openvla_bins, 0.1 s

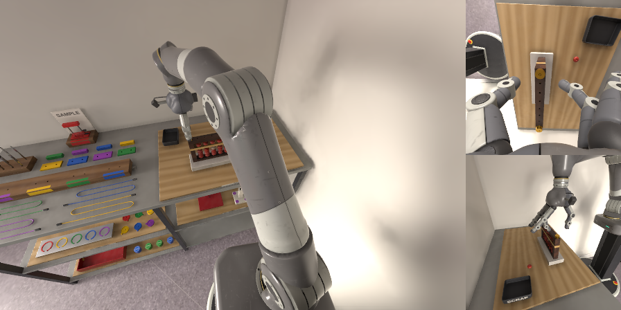R -199 -121 787, 0 66 75, -26 -73 63, 76, tips 0 -58 176, 30 123 159, 0 41 178, -30 123 159. Base. Camera 774, 0 -65 -76

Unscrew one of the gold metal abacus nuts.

128 128 128 128 128 128 94 128 130 128 128 128 128 128 125 128 128 128 128 128 128 128
